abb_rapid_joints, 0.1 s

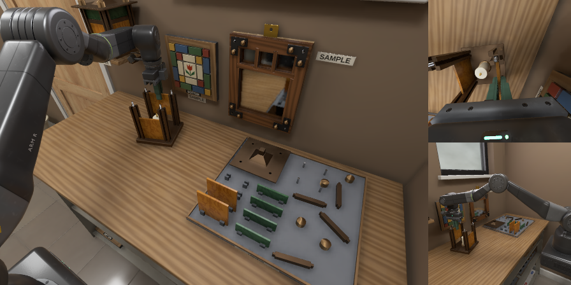R joints -25 70 28 0 82 -83, 756 255 155, 0 0 -100, 95 31 0, 5. Torso joints 521. Base. Camera 186 -351 596, 64 40 -66, 51 -86 -3
MoveAbsJ [-25.1,69.6,28.1,0.2,82.1,-82.9], vmax, fine, tool0;
g_MoveTo 5.3;
Set_torso [521.4];
Set_base [0.0,0.0,0.0];

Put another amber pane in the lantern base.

MoveAbsJ [-25.2,71.3,29.6,0.2,78.9,-82.8], vmax, fine, tool0;
g_MoveTo 0.0;
